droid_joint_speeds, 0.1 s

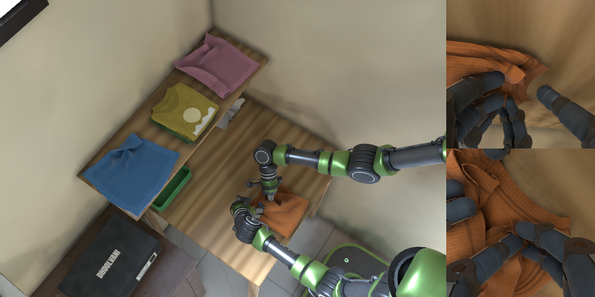R joints -17 32 44 34 -97 57, 558 -13 826, 0 0 -100, 74 -68 0, 0, tips 0 -6 146, 12 4 147, -12 6 148. L joints -4 9 70 -138 39 -5, 580 55 831, 0 -62 -79, 100 0 0, 30, tips 0 24 146, 12 -23 147, -12 -23 147. Torso joints 729. Base. Camera 282 552 2493, 29 -34 -90, -81 -58 -4

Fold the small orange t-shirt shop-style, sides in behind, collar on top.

[0.04, -0.10, 0.27, 0.04, -0.06, 0.16, 1.00, 0.000, 0.000, 0.000, 0.000, 0.000, 0.000, 0.000, 0.000, 0.000, 0.00, 0.00, 0.00, 0.00, 0.00, 0.00, 0.76, 0.000, 0.000, 0.000, 0.000, 0.007, -0.012, 0.000, 0.000, 0.000, 0.000, 0.000, 0.000, 0.00]
